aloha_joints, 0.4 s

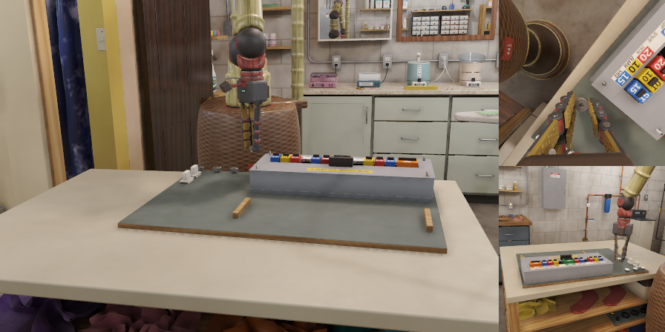R joints 6 -4 41 114 0 29 -116, 421 -39 103, 0 0 -100, 94 35 0, 22. Torso joints 277. Camera 1852 -234 410, -96 12 -25, 13 99 -3
[0.100, -0.063, 0.717, 1.986, -0.008, 0.499, -2.017, 0.17, 0.277]

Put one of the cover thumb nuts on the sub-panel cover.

[0.041, -0.071, 0.675, 1.966, -0.007, 0.572, -2.643, 0.12, 0.277]
